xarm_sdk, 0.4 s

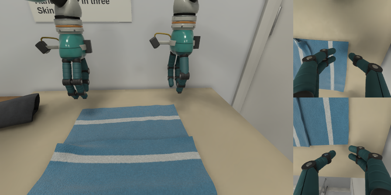R 583 -114 888, -6 1 -100, 100 3 -6, 32, tips 0 -25 145, 12 24 146, -12 24 147. L 574 158 881, -6 0 -100, 100 3 -6, 32, tips 0 25 146, 12 -24 146, -12 -24 146. Base. Head -3 29. Camera 199 -5 1056, 88 -4 -48, -5 -100 0
right.set_servo_cartesian([582.5, -114.3, 887.9, -176.5, -0.7, 91.5])
right.set_gripper_position(213)
right.move_thumb(0.0, -24.7, 145.2)
right.move_index(11.5, 24.2, 146.3)
right.move_middle(-11.5, 23.7, 146.6)
left.set_servo_cartesian([573.8, 158.1, 880.8, -176.4, -0.3, 91.7])
left.set_gripper_position(215)
left.move_thumb(0.0, 25.0, 145.5)
left.move_index(11.5, -23.9, 146.5)
left.move_middle(-11.5, -23.9, 146.5)
base.move(0.0, 0.0, 0.0)
head.move(-2.9, 28.6)

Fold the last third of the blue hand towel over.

right.set_servo_cartesian([582.1, -103.3, 857.8, -176.5, -0.7, 88.8])
right.set_gripper_position(214)
right.move_thumb(0.0, -24.8, 145.2)
right.move_index(11.5, 24.3, 146.2)
right.move_middle(-11.5, 24.3, 146.5)
left.set_servo_cartesian([573.6, 155.1, 854.8, -176.3, -0.2, 91.8])
left.set_gripper_position(216)
left.move_thumb(0.0, 24.6, 145.5)
left.move_index(11.5, -23.9, 146.4)
left.move_middle(-11.5, -24.0, 146.4)
base.move(0.0, 0.2, 0.0)
head.move(-2.8, 28.6)
